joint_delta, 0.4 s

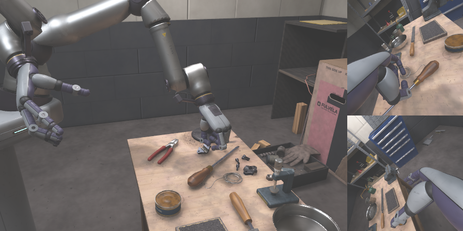R joints -56 45 118 87 -55 48, 427 83 312, 71 53 -45, 38 -84 -39, 106, tips 16 -12 136, 28 115 137, 5 116 138, -18 116 134. L joints 38 49 101 -79 -16 29, 545 479 75, 0 -6 -100, -98 21 -1, 0, tips 17 -35 112, 24 -66 113, 6 -36 96, -11 -30 87. Camera 970 -212 558, -59 70 -41, 76 64 -1

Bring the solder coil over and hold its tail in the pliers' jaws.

L500574373327516646503t499502501i500497501m500499502r500500502
